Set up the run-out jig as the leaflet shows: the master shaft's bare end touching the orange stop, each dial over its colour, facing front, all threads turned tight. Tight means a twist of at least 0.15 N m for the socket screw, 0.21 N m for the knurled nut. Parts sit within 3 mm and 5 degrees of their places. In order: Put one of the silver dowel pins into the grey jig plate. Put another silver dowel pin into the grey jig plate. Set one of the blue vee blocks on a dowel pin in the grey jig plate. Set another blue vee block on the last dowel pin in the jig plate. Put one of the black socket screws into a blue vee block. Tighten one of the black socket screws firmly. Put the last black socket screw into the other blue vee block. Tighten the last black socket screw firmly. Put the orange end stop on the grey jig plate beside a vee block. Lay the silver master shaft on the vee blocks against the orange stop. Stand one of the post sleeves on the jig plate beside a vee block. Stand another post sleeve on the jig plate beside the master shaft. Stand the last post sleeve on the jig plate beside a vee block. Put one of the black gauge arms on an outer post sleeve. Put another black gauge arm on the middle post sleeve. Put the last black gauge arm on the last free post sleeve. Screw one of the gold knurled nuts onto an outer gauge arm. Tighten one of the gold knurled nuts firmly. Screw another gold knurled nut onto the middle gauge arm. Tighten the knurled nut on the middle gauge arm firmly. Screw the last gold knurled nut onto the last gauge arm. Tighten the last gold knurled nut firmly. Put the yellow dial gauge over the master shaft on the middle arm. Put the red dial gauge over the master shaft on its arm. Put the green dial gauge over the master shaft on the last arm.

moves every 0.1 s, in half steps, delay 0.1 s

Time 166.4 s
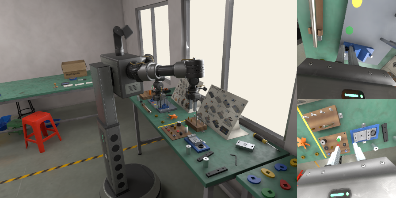C521 R568656574500600500536500407041e559570518 L514699691502600500598498518012e494595737

L500500500502614500500
L500500500502614500500e511474487
L500500500502616498500e506490492
L500500500502616500500
L500500500502616500500e498504502
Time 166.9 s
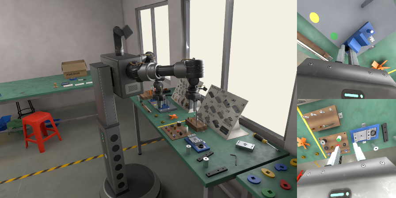C521 R568656574500600500536500407041e559570518 L514699691502600500568499427012e496590734

L500500500502614500500
L500500500502614500500e500500500
L500500500502612500500e498504502
L500500500502614500500
L500500500502616500500e498504502
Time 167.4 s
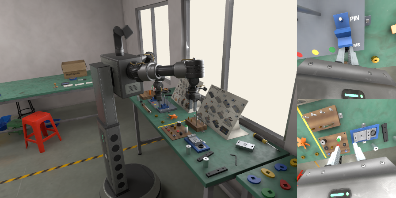C521 R568656574500600500536500407041e559570518 L514699691502600500477501403012e496590735

L500500500504616500500
L500500500504616500500e498502504
L500500500502616500500e498504502
L500500500502614500500
L500500500502614500500e498504502
